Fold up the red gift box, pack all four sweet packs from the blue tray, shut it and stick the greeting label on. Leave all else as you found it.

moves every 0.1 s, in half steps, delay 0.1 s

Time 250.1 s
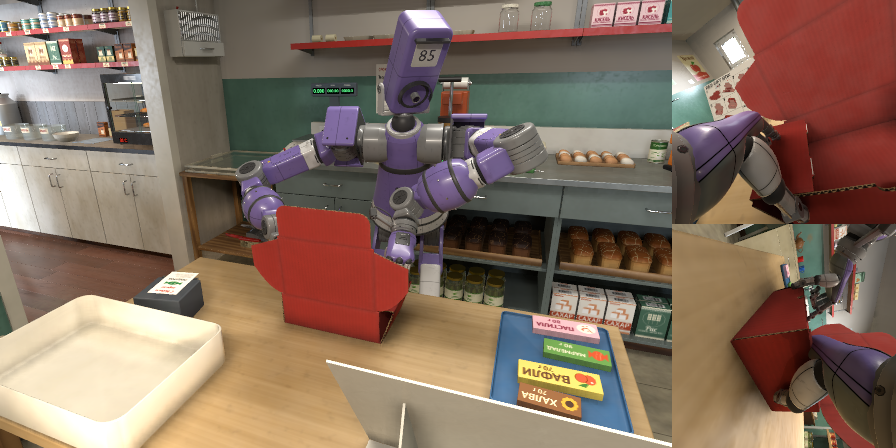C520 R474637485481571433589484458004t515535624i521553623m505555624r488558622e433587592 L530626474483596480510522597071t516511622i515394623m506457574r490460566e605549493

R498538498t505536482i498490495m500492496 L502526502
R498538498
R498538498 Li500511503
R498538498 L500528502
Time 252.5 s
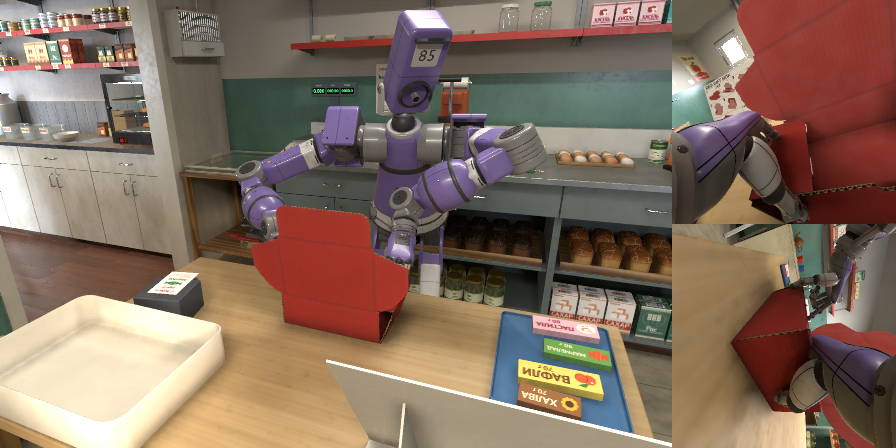C520 R474637485481572433589484458004t513535624i520553622m505555625r487558622e433586591 L530626474483596480510522597071t515511622i515393623m506457574r490460566e605549493

R498506498 L504526502
R498502498
R498498498 Li500511503
R496494498 Li500511503
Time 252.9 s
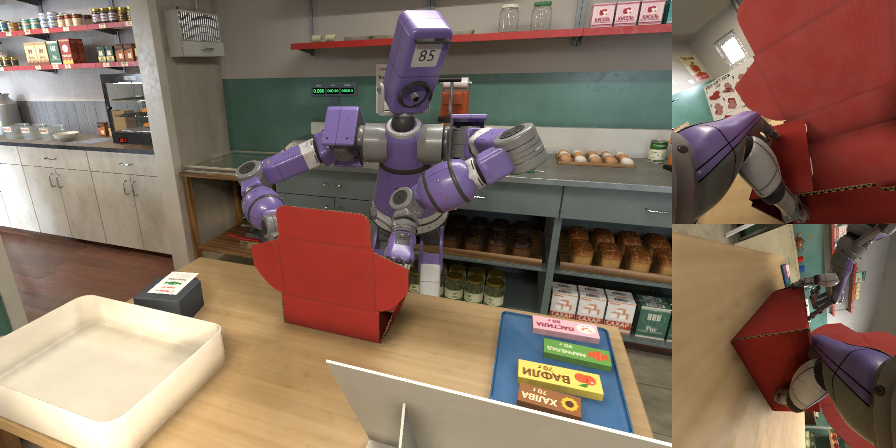C520 R474637485481572433589484458004t514536624i520554623m505556625r487559622e433586592 L530626474483596480510522597071t515511622i515394623m506457574r490460566e605549493

R496492500 Li500511503
R498500500
R500510500 L504526502
R502516498
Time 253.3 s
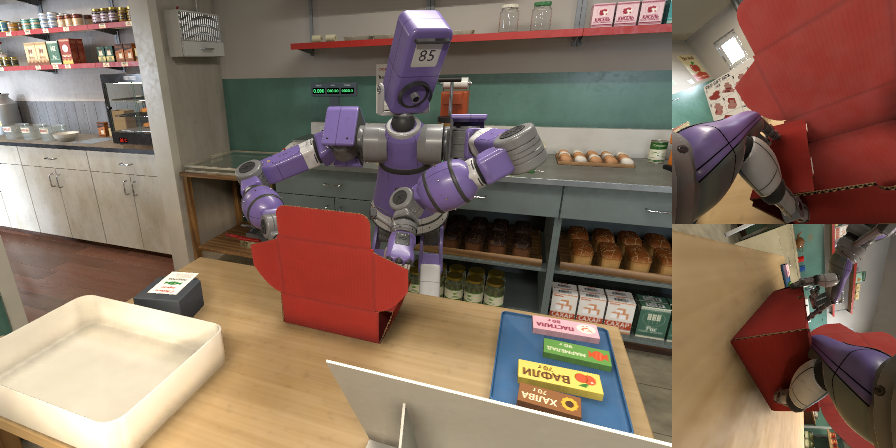C520 R474637485481571433589484458004t515536624i520554623m505556625r487559622e433586592 L530626474483596480510522597071t516511622i516394623m506457574r490460566e605549493

R502524498
R502532500
R502538500 Li498511503
hold
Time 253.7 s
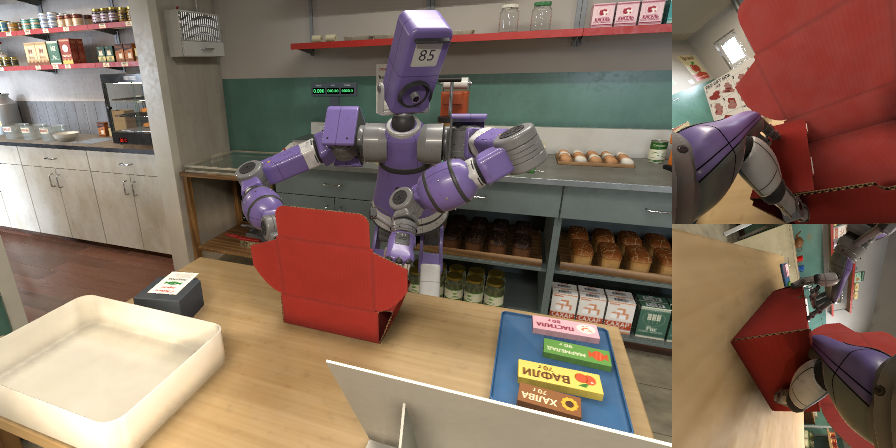C520 R474637485481572433589483457004t514536624i520553623m505556625r487559622e433586592 L530626474483596480510522597070t516511622i516393623m506457574r490460566e605549493

R500538498 L502528500
hold
Lt499496501
Rt506533484i500490496m500492496
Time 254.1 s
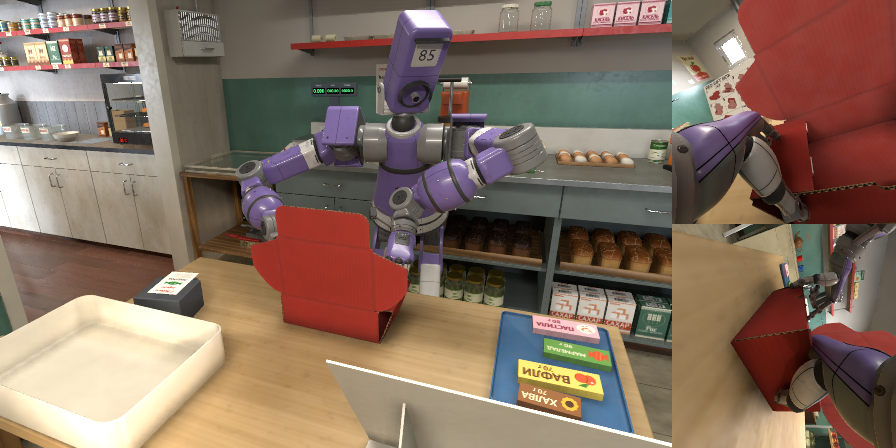C520 R474637485481572433589483457004t513535624i521553623m505555625r487558622e433586591 L530626474483596480510522597071t516511622i515393623m506457574r490460566e605550493

Rt505527488i500494497m499493496r501496499
Rt504523491i500496499m499495498r501497499
R500540498t504520492i500498499m500496498 Lt499495501
Rt503518494i500499500
Rt503517495i499500500m500497499r500498499 Li498511503
Rt503516495i500501500
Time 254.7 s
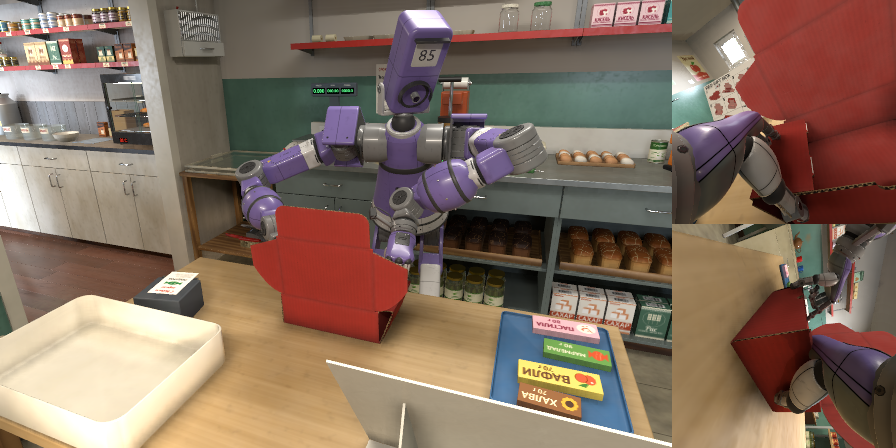C520 R474637485482572433589483458006t513534624i520554623m504555625r488558622e433586591 L530626474483596480510522597070t516510623i515393623m506457574r490460566e605550493

Rt503515495 Lt498496501
Rm500498499
Rt503514496
Ri500501501r500499500
Rt504517495i500499500m501497499
R498536498t505529488i499493497m501494497r500497499 Lt500495501
R498530500t507538481i499487494m501491495r501495498
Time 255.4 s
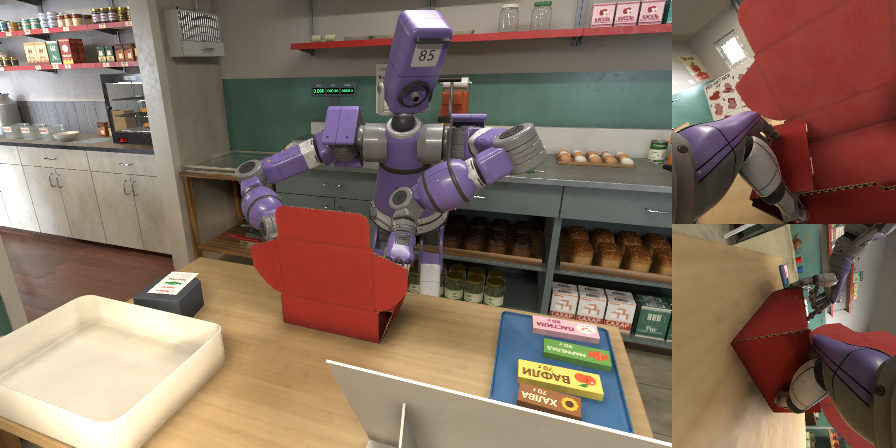C520 R474637485482572433589483458005t513534624i520553623m504555625r487558622e433586591 L530626474483596480510522597070t514510623i515393623m506457574r490460566e605550493

R498526500 Li498511503
R498522498t507537481i500488494m500490495
R498518498
R498514500
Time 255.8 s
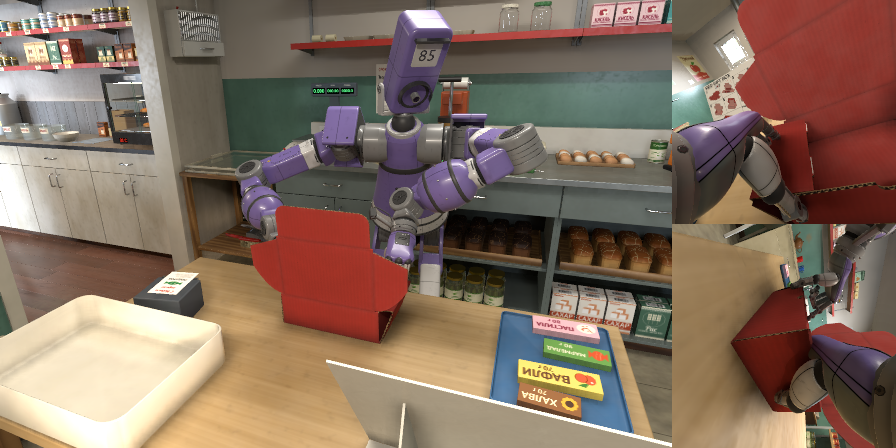C520 R474637485482572433589484458004t513535624i521553623m504555625r488558622e433586591 L530626474483596480510522597070t514510623i515393623m506457574r490460566e605550493

R498510500 L504526500
R498506500
R498502500 Lt501496501
R498496500
R498492500 L506526503
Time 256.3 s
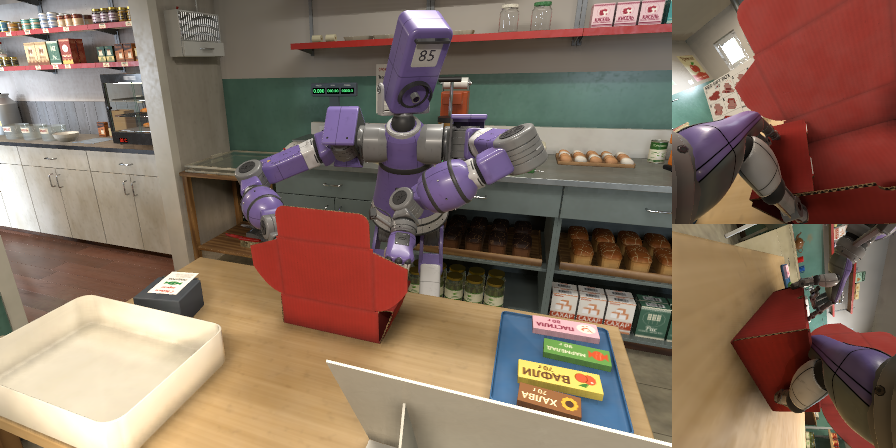C520 R474637485481572433589484458004t514536624i521553623m504556625r488558622e432586592 L530626474483596480510522597071t514511622i515394623m506457574r490460566e605549493

R498490500
R498500500
R498512500
R498518498
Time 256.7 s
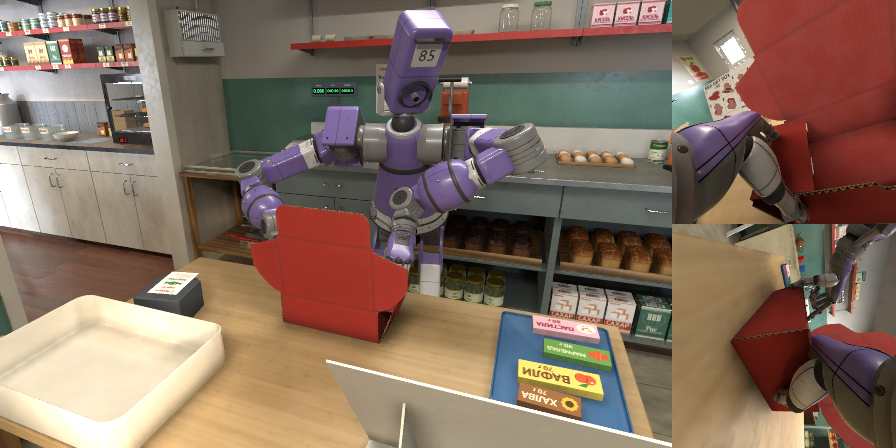C520 R474637485481571433589484458004t514536624i521553623m504556625r488558622e433586592 L530626474483596480511522597071t515511623i515393623m506457574r490460566e605549493

R500522498
R500532500
R500538500
R498538500 L504528500
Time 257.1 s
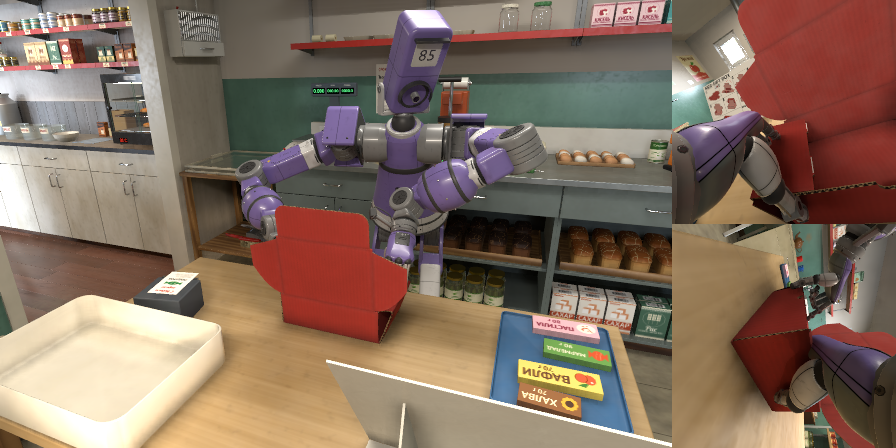C520 R474637485481572433589483457004t514535624i521553622m504555625r488558622e433586592 L530626474483596480511522597070t515510623i515393623m506457574r490460566e605549493

hold
R498538498
Lt500495501i497511503
Rt506534484i499490496m501491496
Rt505528488i499493498m501493497r500497499
Rt504524491i500496499m501494498 Li497512503
Rt504521493i500497499m501495498
R498540498t504519494i500498499r500498499
Rt503518494i500499499m500496498 Li497513503
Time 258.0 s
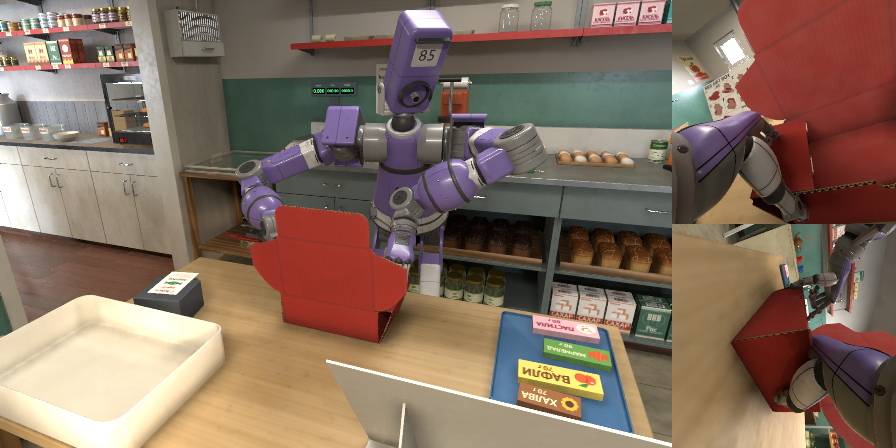C520 R474637485482572433589483458005t513534625i520554623m504555625r488558621e433586591 L530626475482596480511522597070t515510623i515393623m506457574r490460566e605550493

Rt503517495i500500499 Li497513503
Rt503516495i500501500m500497499
Rt503515495r500499500
hold
Rt503514496 Li497513503
Rr500498499
R498540500491496505500t503513497i500501501m500497499
R496540500491496509500t503512497 Li497514503
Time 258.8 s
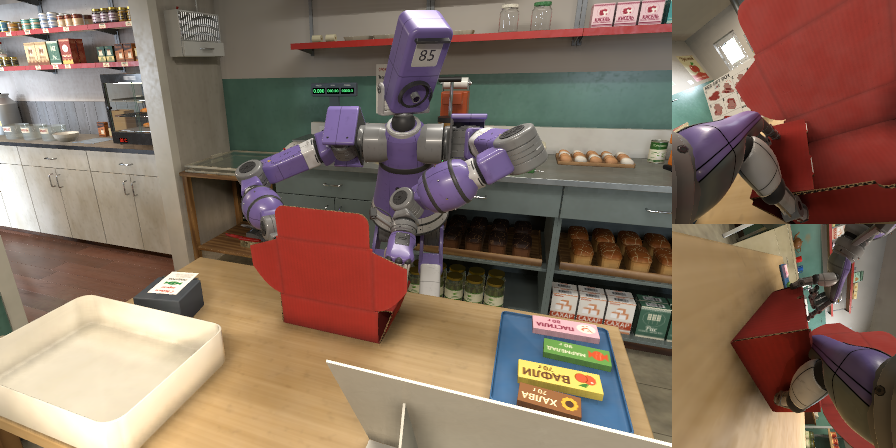C520 R474637485482572433589483457006t513534625i520555623m504556625r487559622e433586591 L530626475482596480511522597070t515510623i515393623m506457574r490460566e605550493

R496542500493496511500m500498499r500499500
R494542499495496512500
R492542499495496512500t502511497
R492542499493496513500
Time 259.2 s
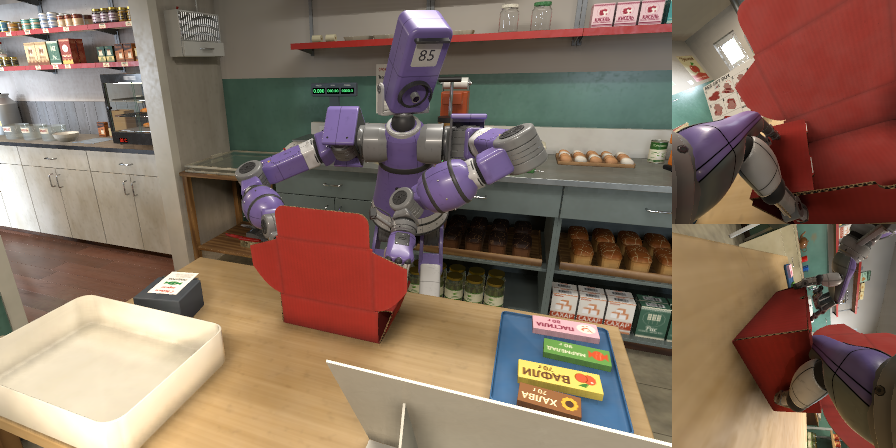C520 R474637486479573435590488458006t513535625i520556624m504557625r487559622e433586591 L530626474482596480511522597070t515510623i515393623m506457574r490460566e605550493

R490544501493498513500r500498499
R488544501495498514500t503510497
R488544501495498516500
R498504496498500498500t503509497
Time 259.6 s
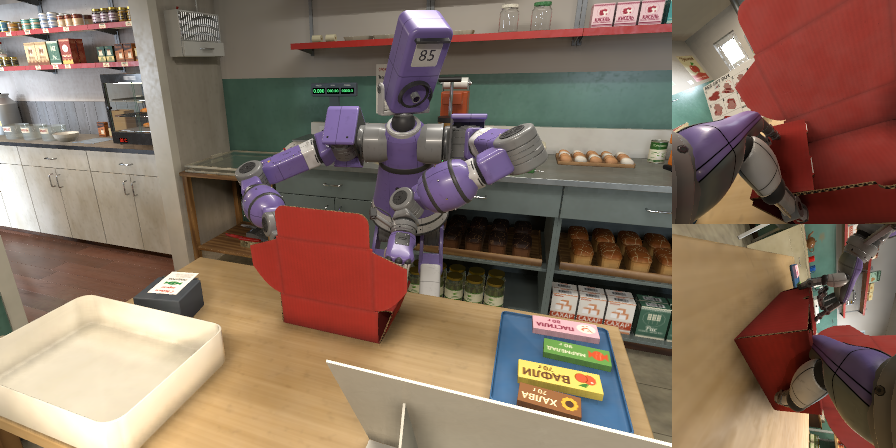C520 R474637486476573436591494459006t513536624i520557624m504557626r487558621e433586590 L530626474482596480511522597070t515510623i515393623m506457574r490460566e605550493

hold
Rr501499500
R498504496
Lt501495501i498513503
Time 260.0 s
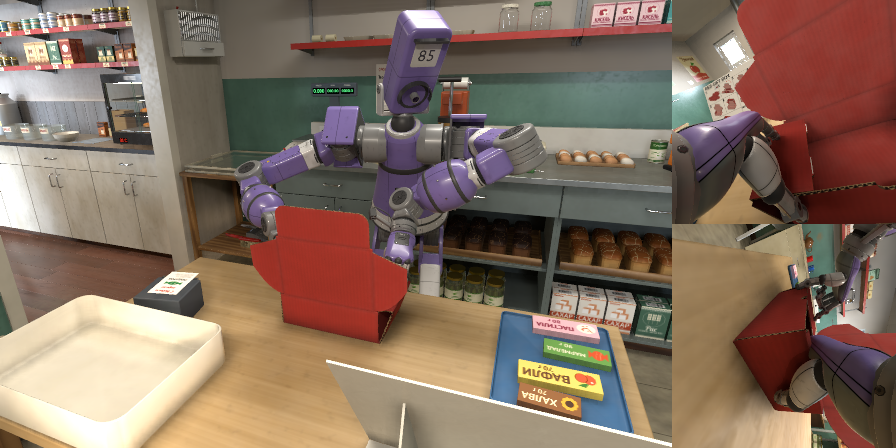C520 R474637486478574437591491459006t514536624i520557624m504557626r488559622e433586590 L529626474483596480511522597070t515511622i514394623m506457574r490460566e605550493

Rt501509498i500500499 Li498513503
R498504496t500511496i500499499m500496498r500498499
R498502496
R498500496 Lt501495501
R500498496
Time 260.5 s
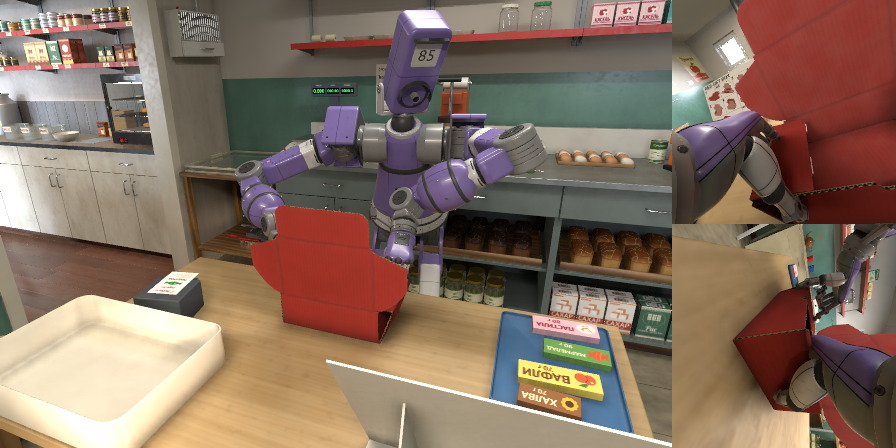C520 R473637486478574436591491459006t515536624i521557624m504557626r488559622e433586590 L529626474483596480511522597070t515511622i514394623m506457574r490460566e605550493

R500496496t499507498i500500501 L506528503t502495501i499513503
R498498498498500500500 L506528505i499513503
Rm500497499
Rt499508497i500499499 L507528507
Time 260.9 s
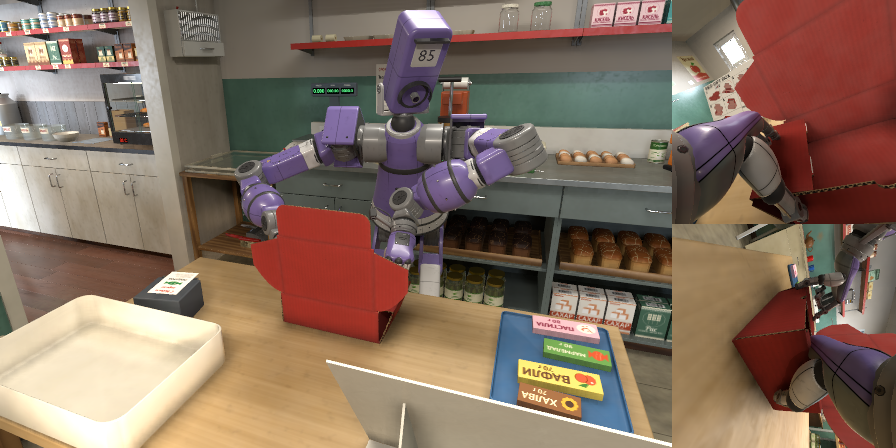C520 R474636486478574436591491458006t515536624i521557625m504557626r488559622e433586590 L530626474483596480510522597070t515510622i515393623m506457574r490460566e605550493

Rt499510497m500496498
Ri500498499m500495498 L507528509
Rt499511497
hold
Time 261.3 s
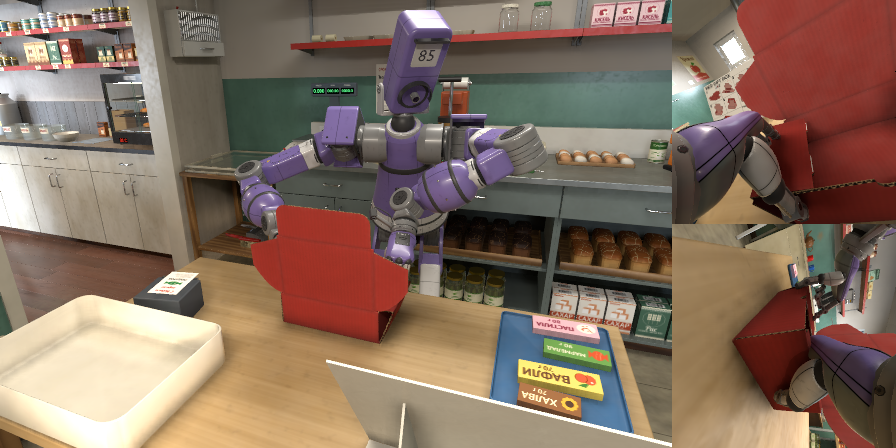C520 R473636486478574436591491458006t515537624i521557624m504558626r488559622e433586590 L530626475483596480510522597070t516509623i515392623m506457574r490460566e606550493

R498504498496500500500
R498508496494500497500
R498510496492498497500
R498514496490498497500t498509497i500499500 Lt500496501
R498520496490498497500t498511496 Li497515503
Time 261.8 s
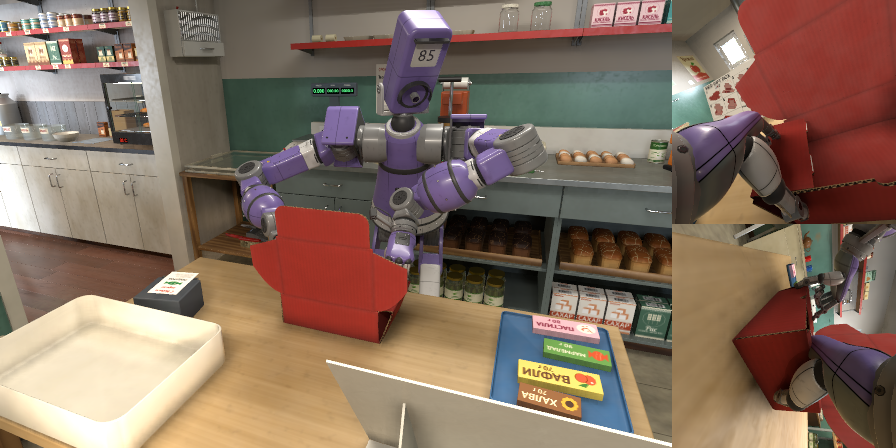C520 R473637485479572434590489459006t515536625i521556624m504557626r488559622e433586591 L530626475482596480510522597069t516509623i516392623m506457574r490460566e606550493

R496524496490498497500i500499499 L505526507
R496530496490496499500t502513496 Li497516504
R497536494488496499500
R496538496488496499500
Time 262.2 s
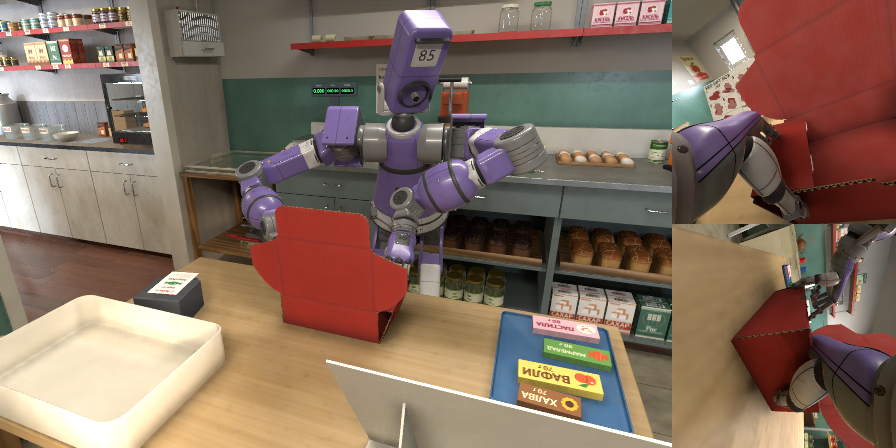C520 R474637485481571432590484459006t515534625i521555623m504556625r488559621e433586591 L530626475482596480511522597069t516508623i516392623m506457574r490460566e606550493

R496538496490496501500 Lt499497501
hold
R498538498
Lt499498500
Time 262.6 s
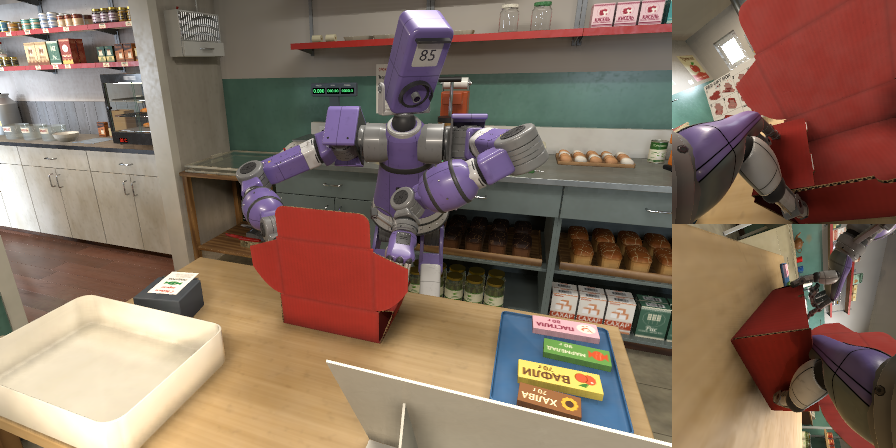C520 R474637484481570431589483458006t515534625i521555623m504556625r488559622e433587592 L530626475482596480511522597068t516507623i516393623m506457574r490460566e606550493

R500538498t502517494i500497500m501495498 Lt500500499i497514503
R502536500t502518494 Li497514503
R504534500t502519493i500497499 L504518502511498495500t500499500
L506500501511500493500i497513503
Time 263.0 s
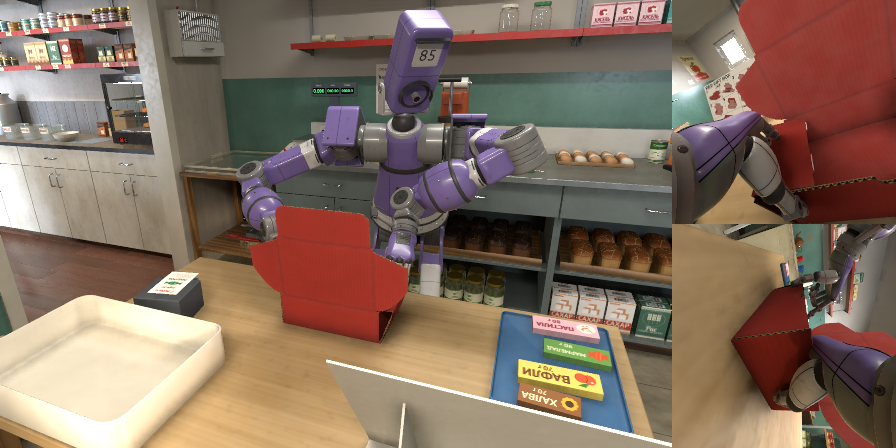C520 R473637485481570431589483458006t515535624i521555624m505556626r488559622e433587592 L530626475483596480511522597068t515508622i515393623m506457574r490460566e606550493

L512480501509510489500
L522458502507524487500i498507501e543446516
L530442503505538486500t500503501i500499499
L538440505505546486500t500504501i500493498
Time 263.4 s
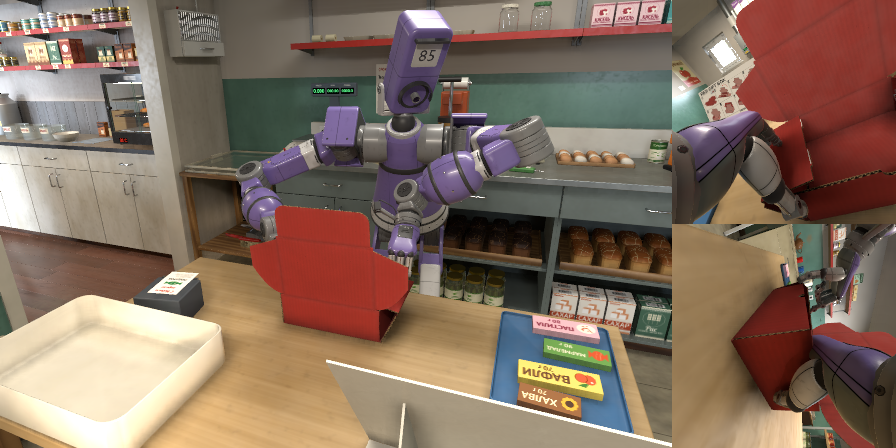C520 R473637485482570431589483459005t514535624i521555623m505556626r488559622e433586592 L534619476488598484524519595059t515507623i513408627m506457574r490460566e614540496

L539440508505550486500t500504500i501490497e597466539
Rt503518494 L538444505503548486500i502488497e593486539
L528458503503538490500e570502530
L514480501i501493498
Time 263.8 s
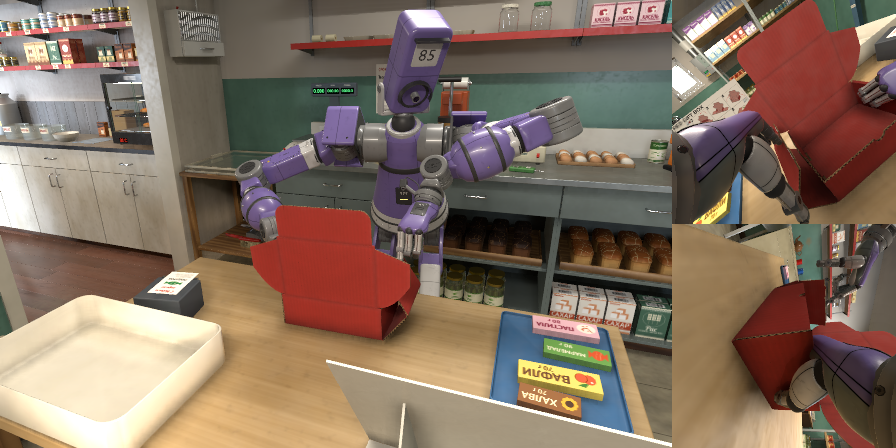C520 R474637484483570431590482460005t514535624i521555623m505557626r488560622e433586591 L543606478493599489557513581068t515511623i514399625m506457574r490460566e633536504

hold
hold
hold
hold
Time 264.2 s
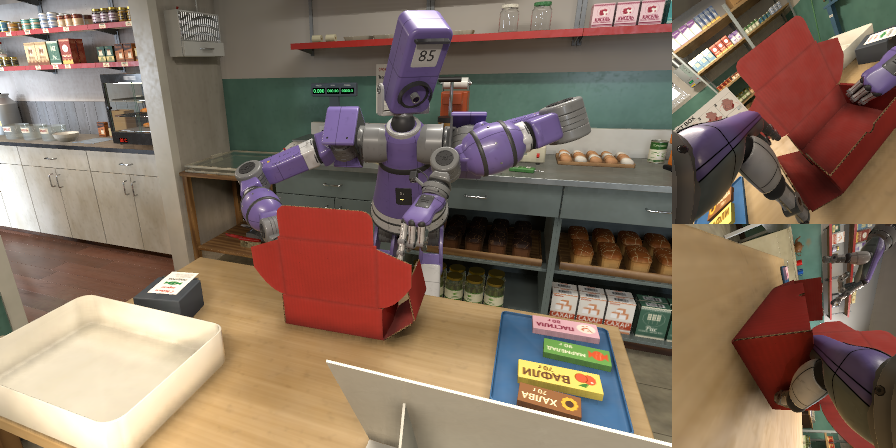C520 R474637484483570431590482460005t514535624i521555623m505557626r488560622e433586591 L544604478493599490561512579071t515512623i515394624m506457574r490460566e634536505

hold
Li501500500m500500504r500500501
Li503500500m500499518r500501512
Li505500500m499480540r499493536
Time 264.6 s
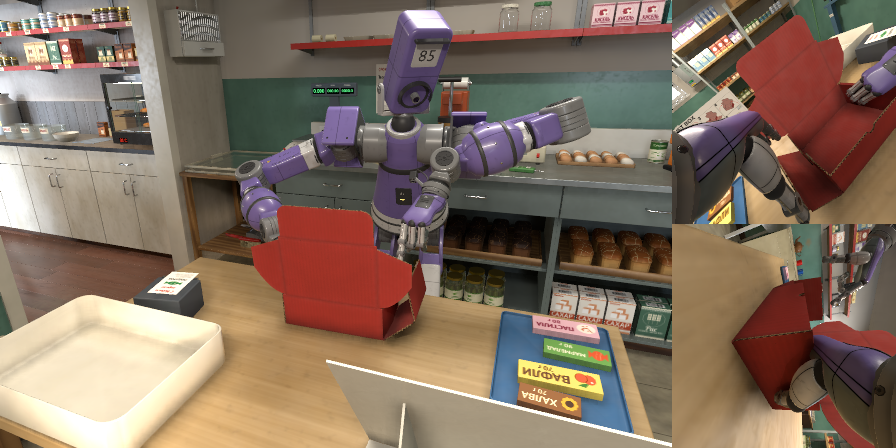C520 R474637484483570431590482460005t514535624i521555623m505557626r488560622e433586591 L544605478493599490560512579071t515512623i516395624m506457577r490460567e634536505

Li505499500m498450544r497459553
Lm499441529r498441541
Lm500465511r499448517
Lm500482500r500471500
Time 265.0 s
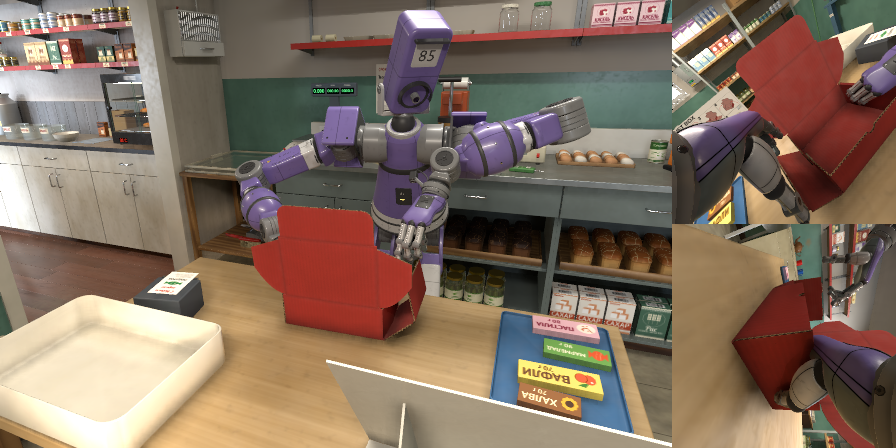C520 R474637484483570431590482460005t513535624i521555623m505557626r488560622e433586591 L544605478493599490560512579096t515512623i521394624m504404626r488414624e634536505

Lm500493499r500486498
hold
hold
Lm500499500
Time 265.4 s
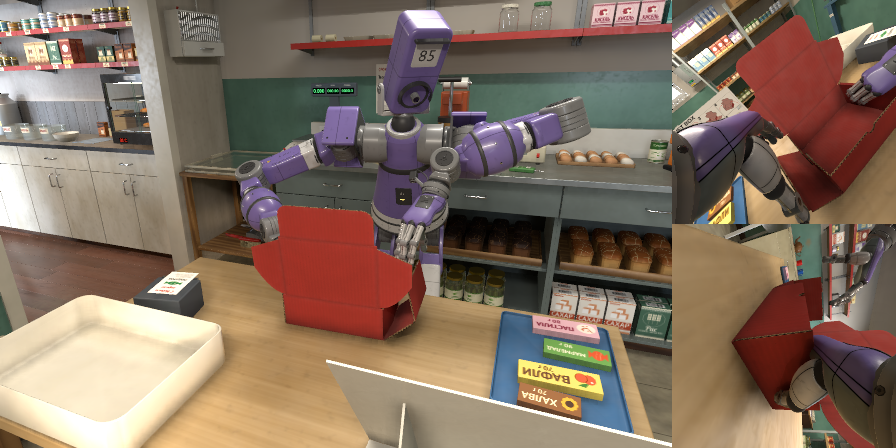C520 R474637484483570431590482460005t513535624i521555623m505557626r488560622e433586591 L544605478493599490560512579096t515512623i521394624m504394625r488393622e634536505

hold
hold
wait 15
L516500483494518503500t500493501i500508501m500503500r500503500
L533498467489538505500t500488501i500513501m500509500r500509500e570536530
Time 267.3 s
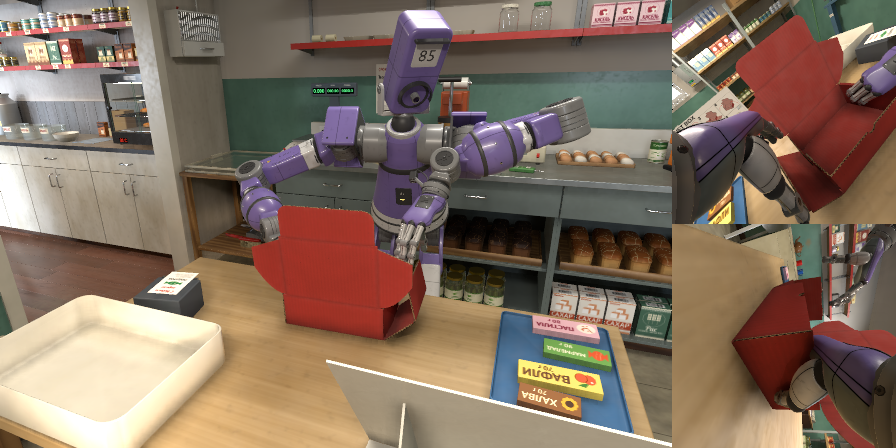C520 R474637484483570431590482460005t513536624i521555623m505557626r488560622e433586591 L545605477492599489565514575096t515510624i521396624m504394625r488394622e637537506

L546500458487548507500t500485501i500515501m500512500r500511500e581548539
L548500454485550507500t499488500i500513500m500512500r500511500e569538540
L542500460485544507500t499488500i500513500m500512500r500511500
L531498467487536507500t500488500i500511500m500512500r500511500
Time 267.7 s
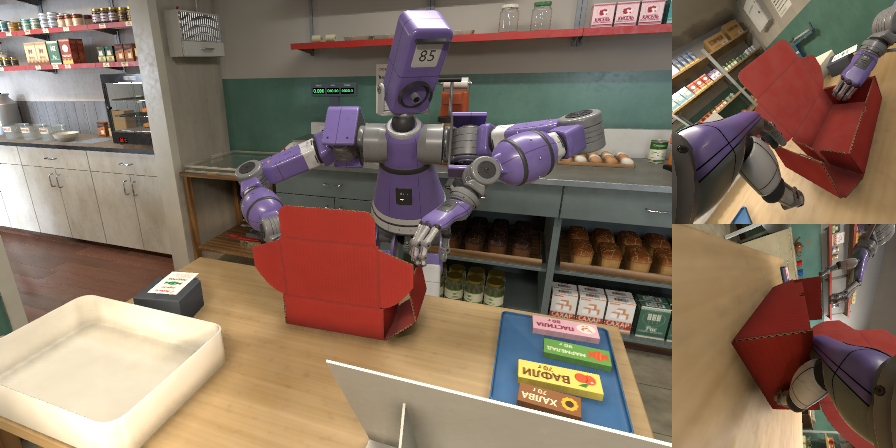C520 R474637484483570431590482460005t513536624i521555623m505557626r488560622e433586591 L554604469483597484585523547065t515493624i521415625m504410625r488408622e651544514

L529500468489532505500t500494500i500505500m500512500r500511500e519516514
L529500467489530505500t500496500i500503500m500505500r500506500e521544510
L531502467489532505500t500498500m500505500r500505500e521560508
Re506518505 L533504469489536505500t500497500i500503500m500500499r500504500e514562505
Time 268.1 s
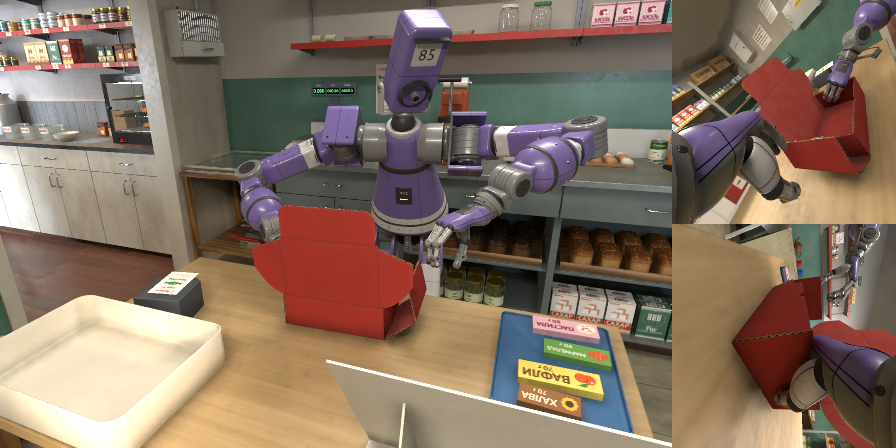C520 R474637484483570431590482460005t513536624i521555623m505557626r488560622e433586591 L561604462474595481592530525050t515486624i521422625m504420625r488419622e655551516

L531518471489538509500t500499500i500501500m500502500e508562503
L526546474491538515500t500495499i500503500m500502500
L518574482492536519500t500499500i500499500m500501501
L505592492496528524500t500501500
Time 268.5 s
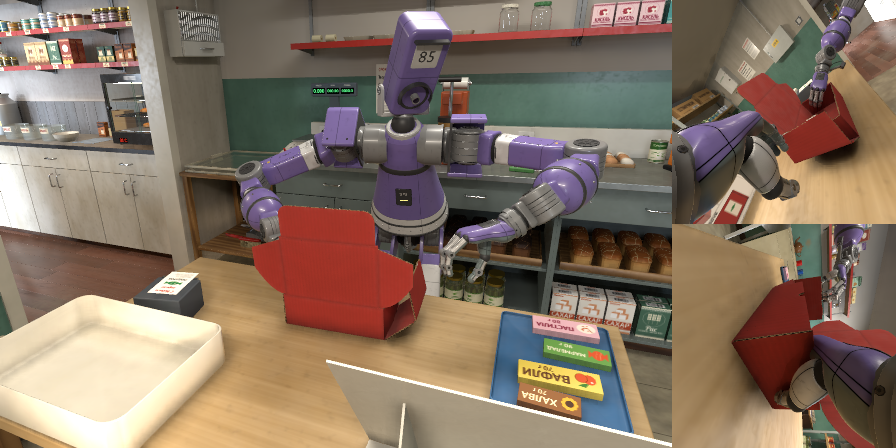C520 R474637484483570431590482460005t513536624i521555623m505557626r488560622e433587591 L566612457460590484592540496044t515482624i521424625m504422625r488422622e655566515

L488590505500520522500e476586496
L467568515502516522500e472584497
L450542522502512520500e470570497
L440522523503510516500e470558497
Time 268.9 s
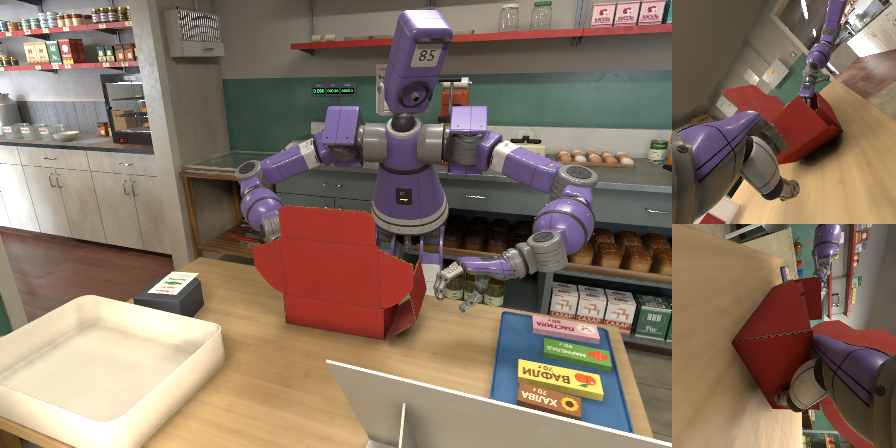C520 R474637484483570431590482460005t513536624i521555623m505557626r488560622e433586591 L560626460443582491582555485047t515484624i521422625m504422626r488422622e649583514

L440508521503510514500e468552497
L442508521505512516500e464554499
L448506517505514516500e460554498
L454508518506518519500e452552496
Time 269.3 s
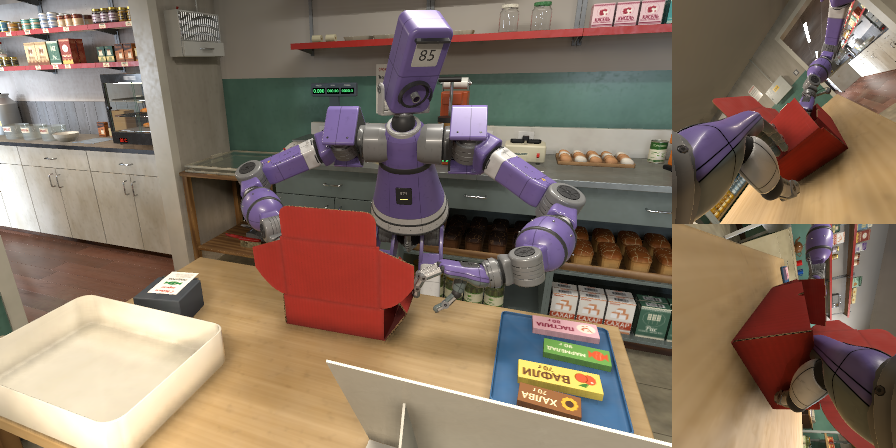C520 R474637484483570431590482460005t513536624i521555623m505557626r488560622e433586591 L548626465433574498573565480048t515484624i520421625m504422626r488422622e641594514

L460506516505518514500e454540496
L465496515500512502500i501504500e470522495
L465488513497504492500i501504500e486506495
L465484511497500490500i501504500e495494491
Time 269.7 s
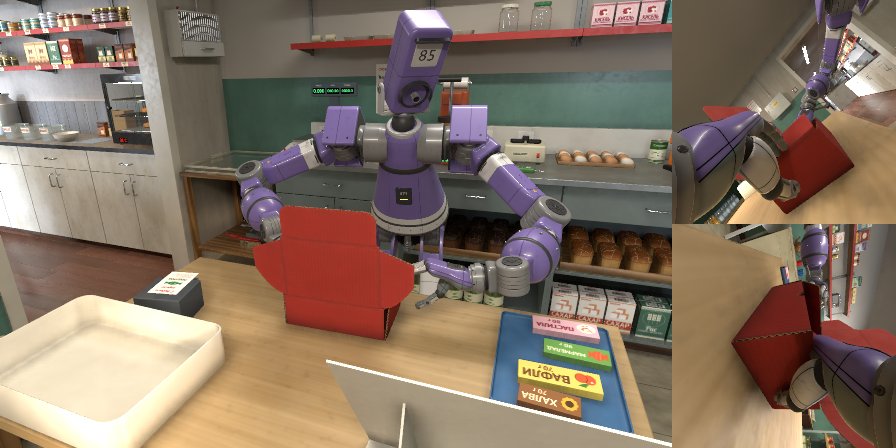C520 R474637484483570431590482460005t513536624i521555623m505557626r488561622e433586591 L540625469430571505568569475047t515484624i521422625m504422626r488422622e635599513

L461484510497500490500e493486487
L461490510495500486500
L461494510492500479500
L461500510488500473500
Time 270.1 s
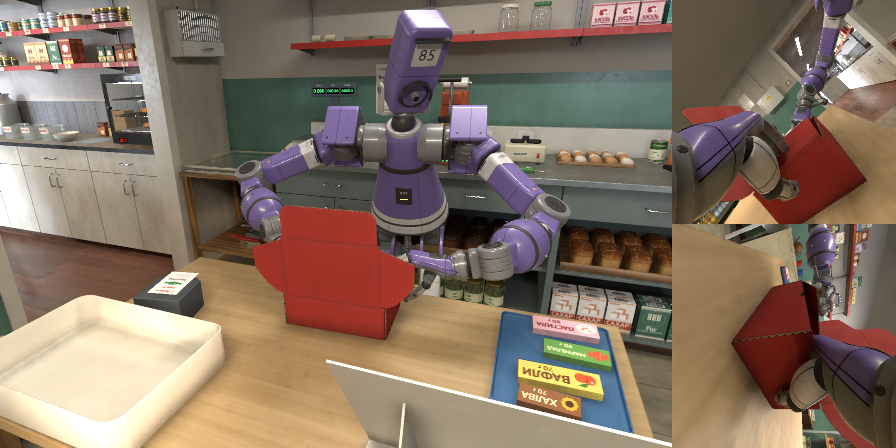C520 R475637484483570431590482460005t513536624i521555623m505557626r488561622e433586591 L532623471438579502575560472046t515484624i521424625m504422626r488422622e633595509

L465506505483498468500i500499500
L472512497473494463500
L481520492463490465500i500499501
L485524489454488472500e500454482
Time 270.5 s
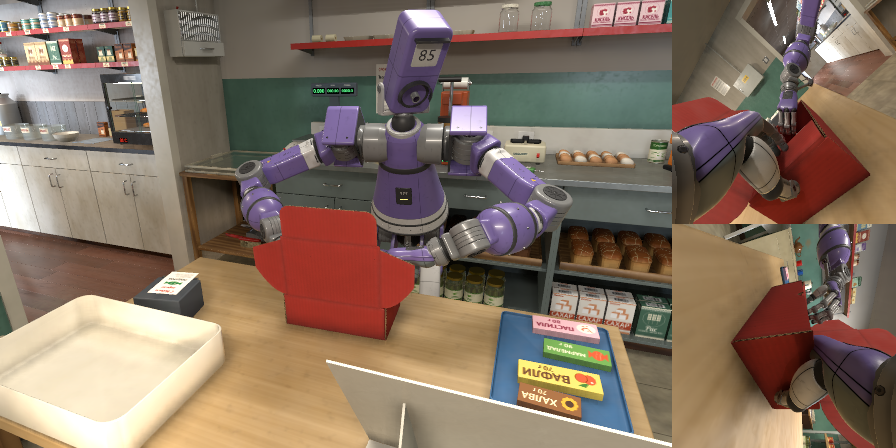C520 R475637484483570431590482460005t513536624i521555623m505557626r488561622e433586591 L527625471460590483589533467047t515484624i521422625m504422626r488422622e631586504

L487526487449490483500e503466488
L489528485447492491500e506490499
L489528487446492495500
L489526487450494497500i499501499
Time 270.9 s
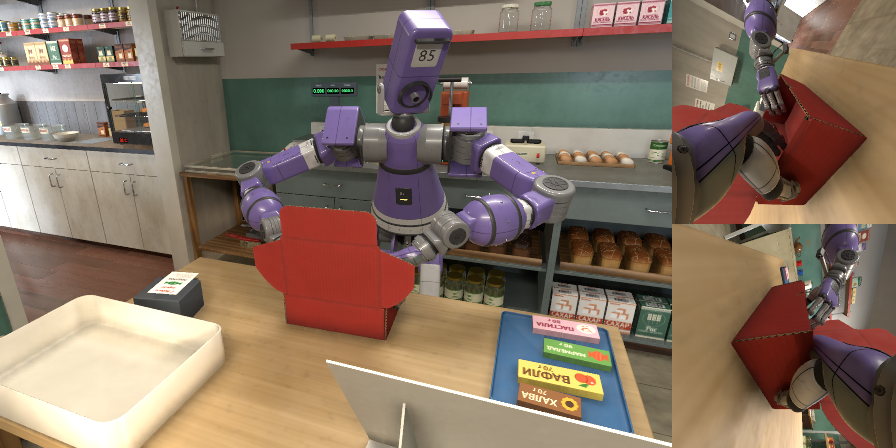C520 R475637484483570431590482460005t513536624i521555623m505557626r488561622e433586591 L525630467470580448593512465048t515485624i521422626m504422626r488422622e631584503

L491520489462496499500t500499500
L495510491480496500500
L499504494i500501500
Lt500498500
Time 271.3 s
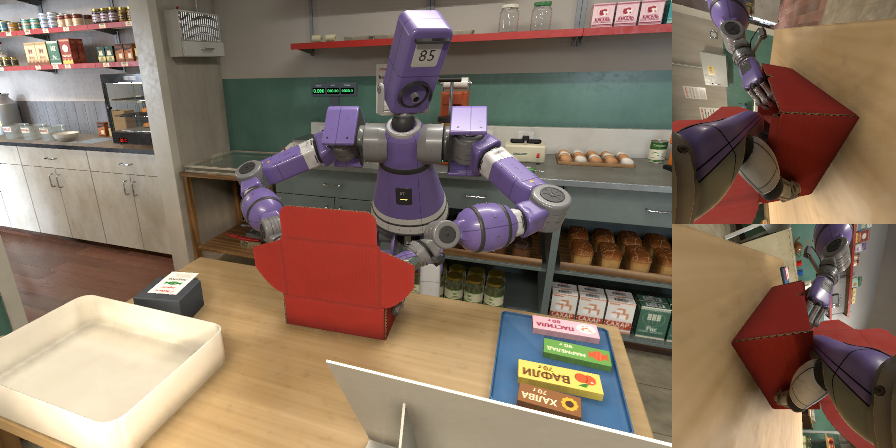C520 R475637484483570431590482460005t513536624i521555623m505557626r488561622e433586591 L525632465472569434594506466048t515485624i520422625m504422626r488422622e631589505

hold
L500506496500500500500t500499500i501500500m500506500r500505500
L507512495502500504500
L512518495503498508500t500501500m500506500r500506500
L514518495503498510500t500497500i500502500m500501500
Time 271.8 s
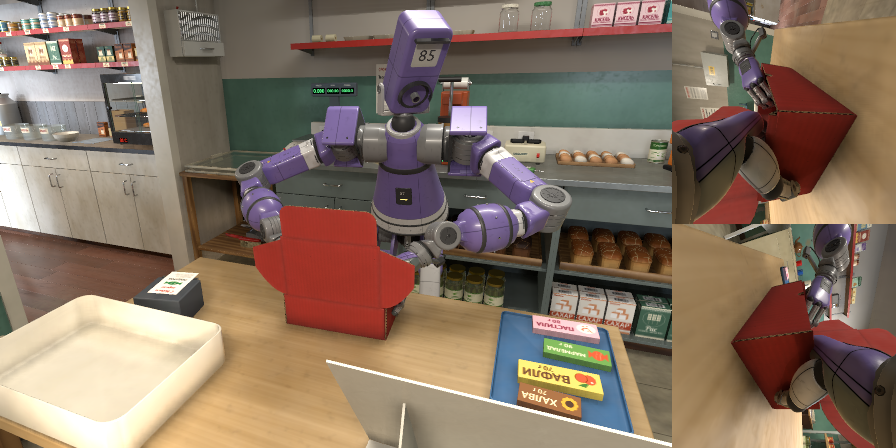C520 R475637484483570431590482460005t513536624i521555623m505557626r488561622e433586591 L526633465470569434594508466045t515484624i521421625m504427626r488426622e633590507

L514518495503498510500t501491499i500506500m500501499
L512518495503500508500t501484497i500509499m500503498
L511520495503500506500t501484497i500510498m500505498
L509528495t501487497i500511498m500507498r500501500
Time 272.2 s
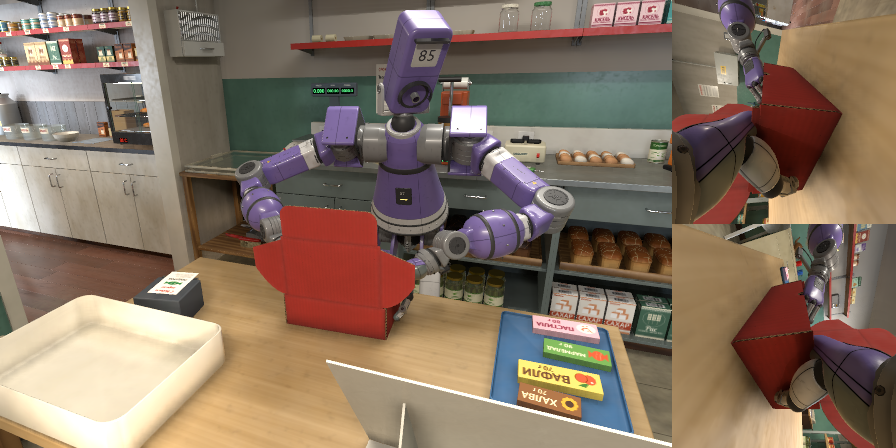C520 R475637484483570431590482460005t513536624i521555623m505558626r488561622e433586591 L527636465466569436593516467033t516474623i521424625m504428625r488429622e635591508

L504534496500500502500i500511499m500507499r500504500
L500538498
L498542498t502489498i500508499m500505500r500504500
hold
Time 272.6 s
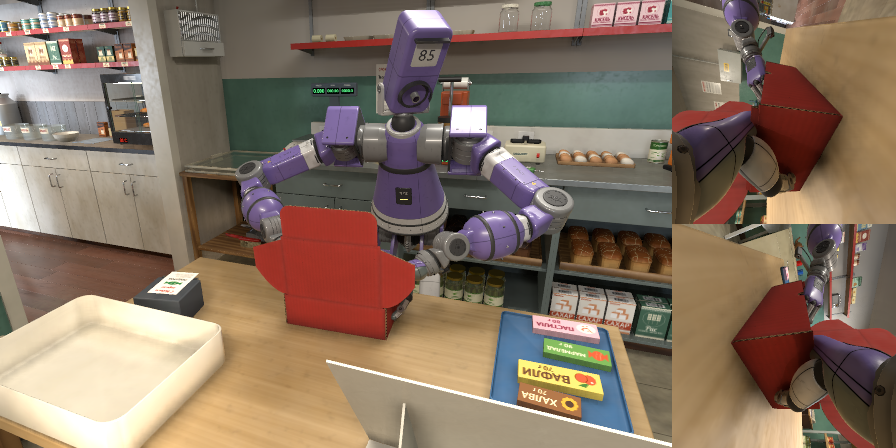C520 R475637484483570431590482460005t513536624i521555623m505558626r488561622e433586591 L527636465467570437594517469027t513473623i521430625m504433624r488432622e634592508

hold
Lt504490498i500504499
Lt504493499i500502499m500501499
L502536496t504485497i500506499m500503499
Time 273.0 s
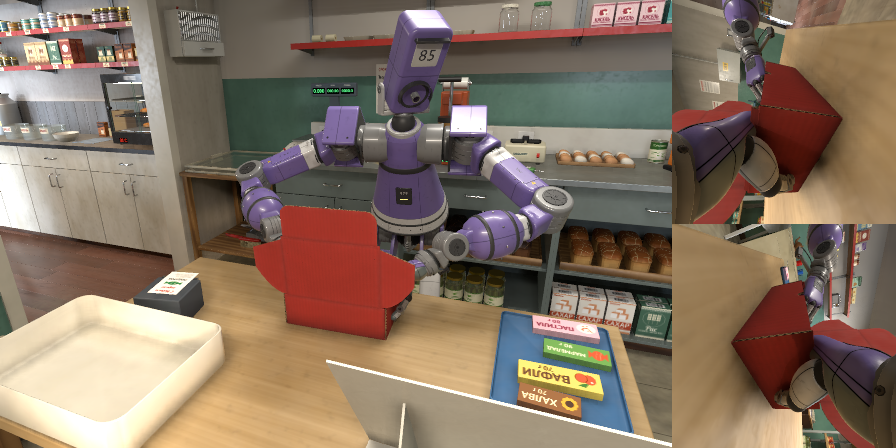C520 R475637485483570431590482460005t513536624i521555623m505558626r488561622e433586591 L527637466467571438594517469026t512474623i521431625m504434625r488434622e634592508

L503534494t505473491i499513496m501507497
L505530494t506468488i499517495m501509497
L505526494t507466486i499518494m500511496r500501500
L505522494r500504500
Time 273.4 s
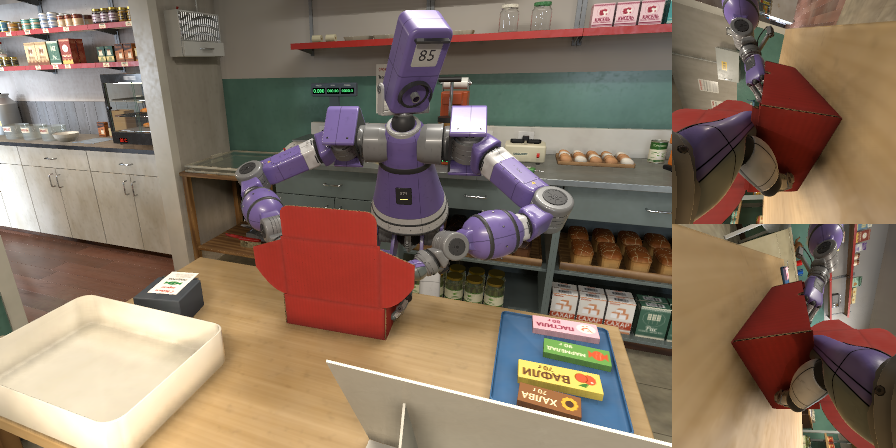C520 R475637485483570431590482460005t513536624i521555623m505558626r488561622e433587591 L527637465468572438594516470020t512471623i520435624m504437624r488434622e634592508

L505518494i500516495m500510497
L505516494
L507512495
L507510495
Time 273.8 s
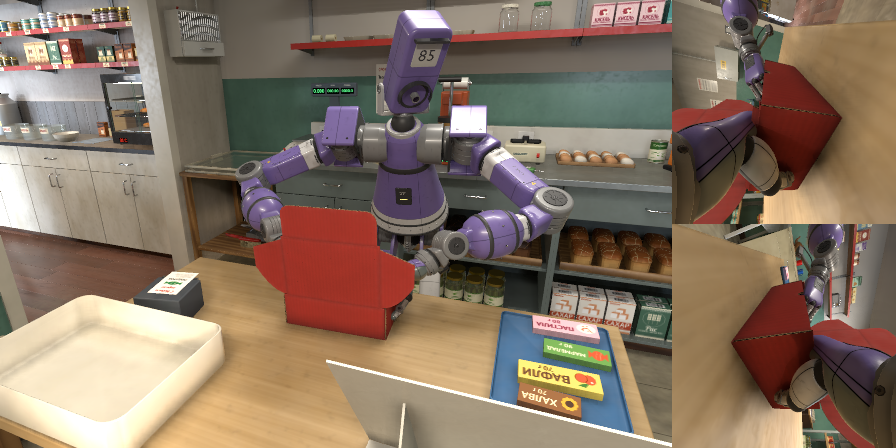C520 R475637485483570431590482460005t513536624i521555623m505558626r488561622e433587591 L528636465469571437594515470018t513470623i521437624m504438625r488438622e635592508

L507506493
L509504493
L509500493t505466485i499518493m501513495r500506498
L509502495
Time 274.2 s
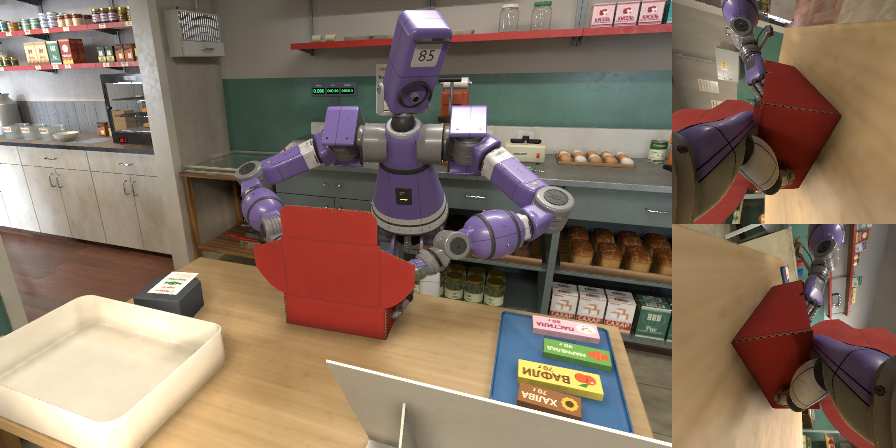C520 R475637485483570431590482460005t513536624i521555623m505558626r488561622e433587591 L528636465468571437594516470016t514468623i521437624m504437625r488438622e635591508

L507510495
L505518494
L505524494
L505532494
